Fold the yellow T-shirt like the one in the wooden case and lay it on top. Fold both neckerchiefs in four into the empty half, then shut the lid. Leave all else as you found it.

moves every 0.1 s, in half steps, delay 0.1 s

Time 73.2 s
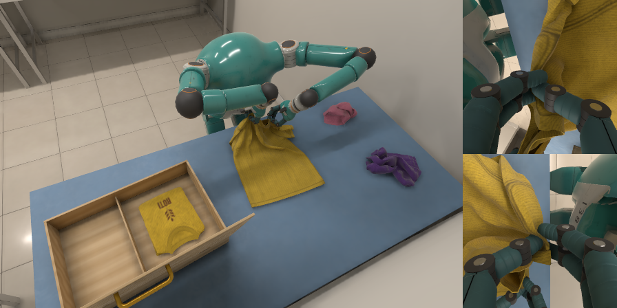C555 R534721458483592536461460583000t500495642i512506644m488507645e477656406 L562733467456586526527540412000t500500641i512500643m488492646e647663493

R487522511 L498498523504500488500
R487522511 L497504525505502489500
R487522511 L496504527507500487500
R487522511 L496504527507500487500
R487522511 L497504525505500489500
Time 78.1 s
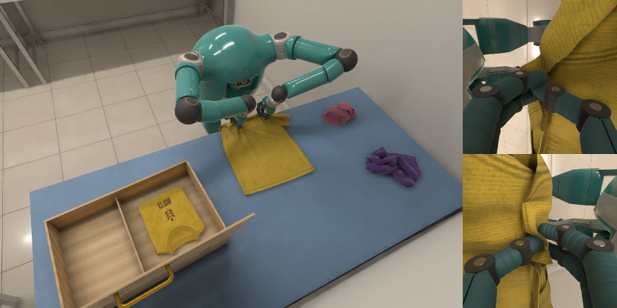C555 R520754479483591537462459583000t500495642i512506644m488507645e473673416 L555755496483591537538541417000t500500641i512500643m488493646e629668491

hold
R498498503503500502500t500515492i500489495m500486494 L499498502504500501500t500489493i500508495m500516492
R495496507505500503500t500501500i500499500m500497499 L497496505508500503500t500503501i500497501m500504498
R496496509508500503500t500492503i500507502m500505501 L497494508508500503500t500513504i500488503m500495500e500502500
R496496509508500503500t500488503i500510502m500508501 L497494508508500503500t500514505i500489503m500494501e500500500
R496496509508500503500t500486503i500512502m500511502 L497494508507500505500t500519505i500488503m500490501e503504502
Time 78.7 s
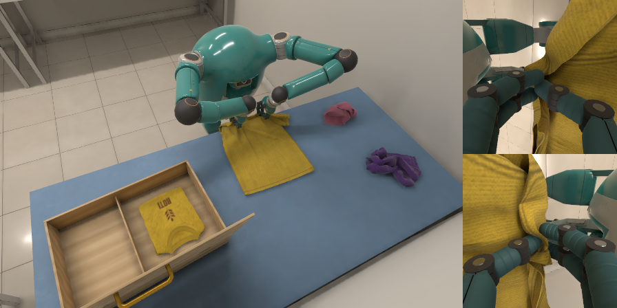C555 R519753481481589542463454581005t500489644i512511646m488511646e473674416 L554754497481589542538546420002t500509644i512491645m488489646e629668491

R496496509508500503500t500493501i500506501m500506501 L495496507507500505500t500509502i500493501m500494501e504508501
R496496509509500504500t500495500i500505500m500505500 L495496507509500504500t500506500i500493500m500494500e504508498
R495496511508500506500 L497496508508500503500i500495500e501508498
R493496513m500502500 L496494509504500501500e503500500
R494496515 L495494514502500501500e500496500
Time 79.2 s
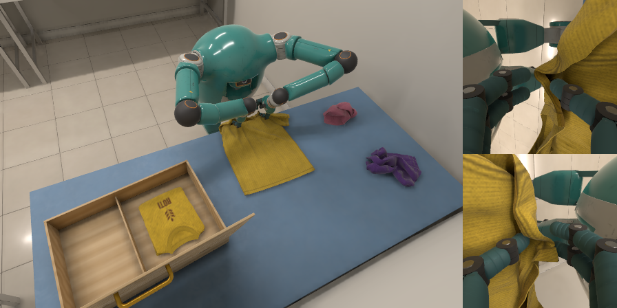C555 R517751484478585547465448577022t500480645i512519646m488519646e473676416 L553752500478585547536552423021t500520645i512481647m488481646e630670491

R493496517 L494494515
R492494514m500501500 L495492514t500501500i500499500m500499500
R495484504 L498482506
R500470493t500499500i500501500m500501500 L504470498t500501500i500499500m500499500
R501464488m500501500 L506466495i500499500m500499500
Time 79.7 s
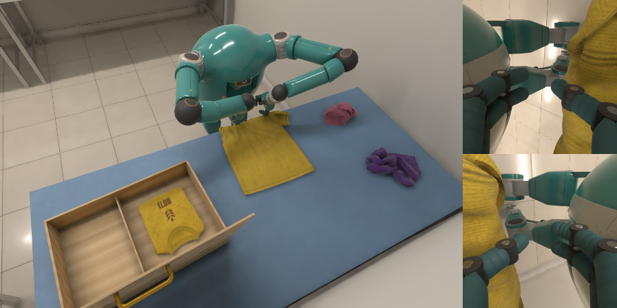C555 R516747486478585547464448578023t500479645i512520646m488520646e472673416 L552748502478585547536552423023t500521645i512480647m488480647e631667493

R500464486t500498500i500502500m500502500 L509466494t500501500i500498500m500498500
R500464486i500501500m500501500 L509466494t500501500m500499500
R499462484t500496500i500504500m500504500 L510464493t500504500i500496500m500496500
R495460472497500498500 L522460486497500498500
R490458456493500495500t500496500i500504500m500504500 L537456480492500497500t500504500i500496500m500496500
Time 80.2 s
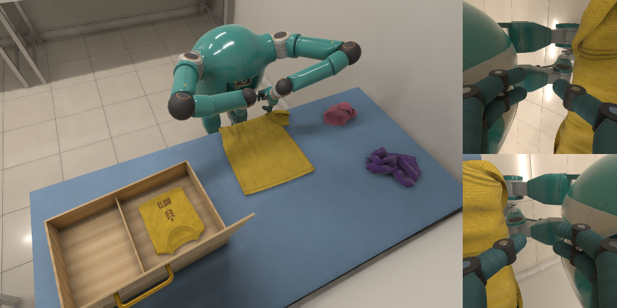C555 R515737480479586546464449578031t500476645i512523647m488523647e465667417 L556738499478586546536551422030t500524645i512477647m488477647e633662499

R487456449491500496500t500496500i500505500m500505500 L543454477491500496500t500505500i500495500m500495500
R486456448488500496500t500496500 L546454477489500495500
R487456449491500496500t500494500i500506500m500506500e453468518 L546454477489500495500t500506500i500494500m500494500
R487456449491500496500t500496500i500504500m500504500e456472517 L543454477492500494500t500504500i500496500m500496500e510476544
R487456449490500497500t500494500i500506500m500506500 L543454477492500494500t500506500i500494500m500494500
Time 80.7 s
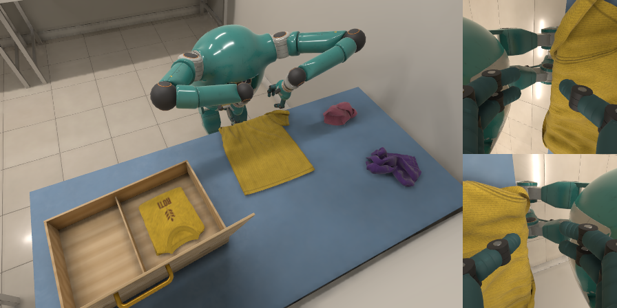C555 R512725466483591538462458582044t500469645i512530647m488530647e451660421 L568726493482591538539542418044t500531645i512470647m488470647e638655512

R486456448489498495500t500496500i500504500m500504500 L545452475489502495500t500504500i500496500m500496500
R486456448491498496500t500493500i500507500m500507500 L546454477489502495500t500507500i500493500m500493500
R487456449490500497500t500496500i500504500m500504500 L545454478492500494500t500504500i500496500m500496500
R487456449490500497500t500493500i500507500m500507500 L545454475492500494500t500507500i500493500m500493500
R487458449491500496500t500497500i500504500m500504500 L545456475491500496500t500504500i500496500m500496500
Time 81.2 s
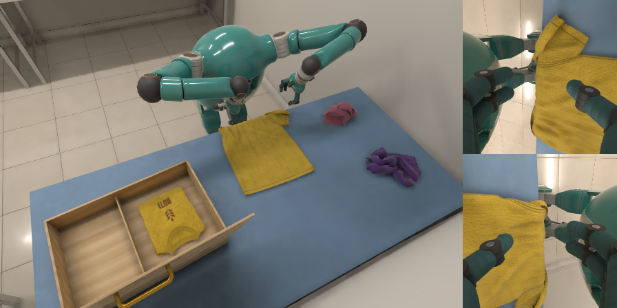C555 R508713452486595529460468586059t500461645i512537647m488537647e442656426 L581713486486595530540533414058t500539645i512463647m488463647e641652522

R489462453491500496500t500493500i500507500m500507500 L541460477491500496500t500507500i500493500m500493500
R493464458491500496500t500497500i500504500m500504500 L537464480492500494500t500503500i500496500m500496500
R493466461491500496500t500493500i500507500m500507500 L534466480492500494500t500507500i500493500m500493500
R492466460492500497500t500496500i500504500m500504500 L534466480492500497500t500504500i500496500m500496500e498488516
R495466459491500499500t500492500i500508500m500508500 L534466480492500497500t500507500i500493500m500492500
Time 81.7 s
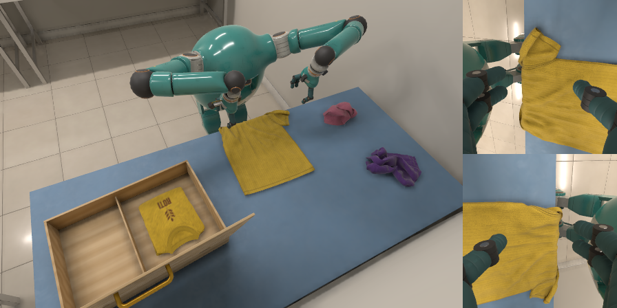C555 R505703440490597522459476588075t500454645i512545647m488545647e437655428 L591703480490597522541524412075t500547645i512455647m488455647e641650527

R495466459491500499500t500496500i500504500m500504500 L534466480491500496500t500503500i500496500m500496500
R493466461492500497500t500493500i500508500m500508500 L534466480492500494500t500507500i500492500m500492500
R492466460491500496500t500497500i500503500m500503500 L534464480493500495500t500503500i500497500m500497500
R493466461491500496500t500493500i500507500m500507500 L534466480492500497500t500508500i500493500m500493500
R495466459492500497500t500497500i500502500m500502500e497488508 L536466481491500496500t500503500i500497500m500498500
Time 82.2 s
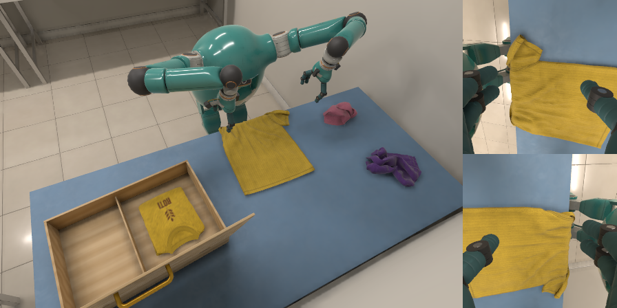C555 R504694429494599514458485590090t500446646i512553647m488553647e435653430 L600694474493599514542516411090t500554646i512447647m488447647e641649529

R495466459492500497500t500492500i500508500m500508500 L536466481492500494500t500508500i500492500m500492500
R494468464492500497500 L533468482493500495500
R496482478494500498500 L519480487
R499494492 L506494495498500499500
hold
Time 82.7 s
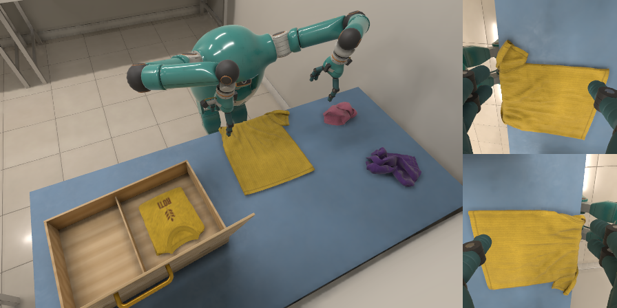C555 R503687421496600509458490590105t500438646i512560647m488560647e435651431 L607687470496599510542511410105t500562646i512440647m488440647e641648530

hold
R511522488t500502500i500498500m500498500 L500522480498500499500t500498500i500502500m500502500
R523544475498500499500t500507500i500497500m500497500 L497544459t500493500m500503500
R528554468t500504500i500498500m500498500 L498552452498500499500t500496500m500502500
R527550470498502499500t500503500i500496500m500496500 L498550452t500497500i500504500m500504500
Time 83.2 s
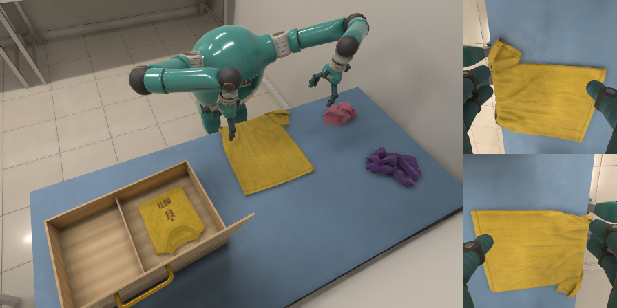C555 R507695417496600509458491590099t500443646i512559647m488559647e438654428 L607695463497600509542509410098t500557646i512441647m488441647e641650525

R527548473497502498500t500501500i500496500m500496500 L497550453497500500500t500499500m500504500e494510467
R527548470t500502500i500496500m500496500 L497552453497500500500t500498500i500504500e492506467
R527550470497500500500t500502500i500496500m500496500 L497552453497500498500t500498500i500504500m500504500e493512465
R527552470497502500500t500503500i500496500m500496500 L497550453t500497500i500504500m500504500e492516463
R527550470497502498500i500496500m500496500 L498550454497500500500i500504500m500504500
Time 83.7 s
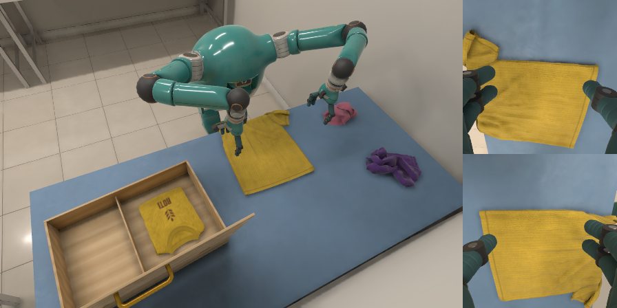C555 R514708409497600507460493591091t500445646i512553647m488553647e444658424 L606709451497600507542507410091t500555646i512447647m488447647e638653514

R525548471t500507500i500496500m500496500 L497550453496500499500t500493500i500504500m500504500
R525550471497500498500t500503500i500496500m500496500 L497550453t500497500i500504500m500504500
R527550470t500506500i500495500m500496500 L497550453t500494500i500504500m500504500
R527550470497502500500t500502500i500495500m500496500e528516488 L498552452498500499500t500498500i500504500m500504500
R528548471497502500500t500506500i500495500m500495500e533514489 L499552453497500498500t500494500i500504500m500504500
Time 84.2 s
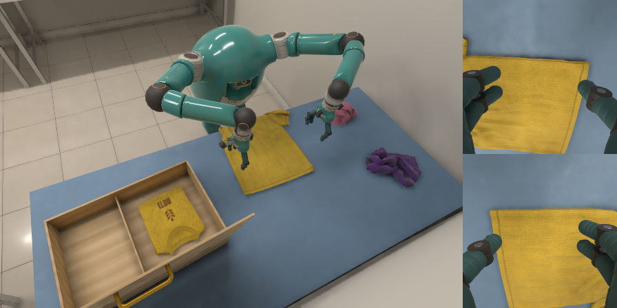C555 R521722401498600505461495592078t500452646i512547647m488547647e451663420 L605723438498600505542506409079t500548646i512452647m488452647e635659503

R528548471497500498500t500507500i500495500m500495500e527518490 L498550454496500499500t500493500i500504500m500504500
R525550471497500498500t500506500i500495500m500495500 L498550454t500494500i500504500m500505500
R524550470t500506500i500495500m500495500 L497550453t500494500i500505500m500505500
R525548471498502499500i500495500m500495500 L497550456497500498500i500505500m500505500
R520542480t500504500i500495500m500495500 L498542469t500496500i500505500m500505500
